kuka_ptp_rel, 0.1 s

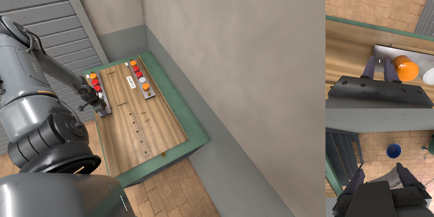R joints -35 132 16 130 -49 9 153, 363 -337 267, 0 0 -100, 0 -100 0, 94. L joints 11 105 -90 103 -11 2 81, 82 628 54, 0 0 -100, 15 99 0, 28. Torso joints 595. Base. Head 55 61. Camera 197 54 831, 27 40 -87, 82 -57 0

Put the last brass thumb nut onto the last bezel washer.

L: PTP_REL {A1 0.09, A2 2.13, A3 0.45, A4 1.60, A5 -0.52, A6 0.55, A7 0.03}
